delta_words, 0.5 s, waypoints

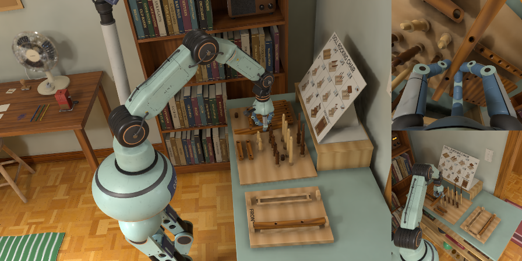R 148 1092 1324, 0 100 0, -1 0 100, 14, tips 0 -20 147, 10 8 143, -8 9 144. Base. Camera 1165, -9 63 77, 99 15 0

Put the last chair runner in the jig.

R left 3 up 120 near 35 tipaway 0 close 14t500513494i502492499m499489498
